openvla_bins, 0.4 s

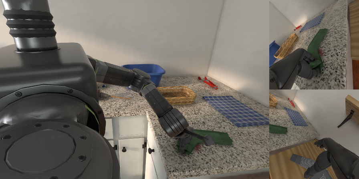R 420 175 298, 13 85 50, 76 -41 50, 96, tips 15 -12 123, 21 106 124, 4 106 125, -13 107 122, -28 104 102. L 206 240 578, 4 89 46, -65 37 -67, 14, tips 15 -31 124, 21 -60 126, 4 -60 125, -12 -61 122, -28 -62 109. Base. Camera 471, 1 -91 -41

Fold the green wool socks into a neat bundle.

128 128 128 128 128 128 255 128 128 128 128 128 128 128 128 128 128 128 128 128 128 128 128 128 128 128 128 128 0 127 124 128 128 135 128 128 135 128 128 132 128 128 134 128 128 128 128
